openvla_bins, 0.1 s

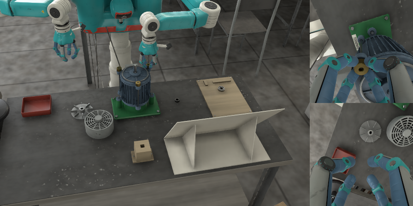R -365 -198 1382, -4 73 68, -10 68 -73, 30, tips 0 -22 123, 22 0 123, 0 22 123, -22 0 123. L -30 -173 1493, -4 73 68, 65 54 -54, 16, tips 0 15 123, 16 0 123, 0 -14 122, -14 0 123. Base. Camera 1118, 4 -73 -69

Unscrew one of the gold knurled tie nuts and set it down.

128 128 128 128 128 128 63 128 128 128 128 128 128 128 128 128 128 128 128 128 128 128 127 144 144 35 128 129 128 130 128 128 128 126 128 126 128 127 128 128 128
